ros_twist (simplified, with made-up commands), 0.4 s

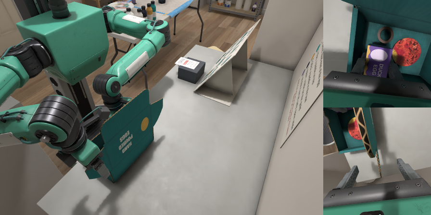R 621 -416 188, 1 11 -99, 100 -6 1, 97. L 544 -204 61, 22 -1 -97, -5 -100 0, 49. Base. Camera 936 -546 689, -38 59 -71, 84 54 -1

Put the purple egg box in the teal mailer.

right_twist: {linear: {x: 0.000, y: 0.000, z: 0.000}, angular: {x: 0.00, y: 0.00, z: 0.00}}
right_gripper: {position: 0.097}
left_twist: {linear: {x: -0.001, y: -0.001, z: -0.074}, angular: {x: 0.00, y: 0.00, z: 0.00}}
left_gripper: {position: 0.047}
cmd_vel: {linear: {x: 0.000, y: 0.000}, angular: {z: 0.000}}
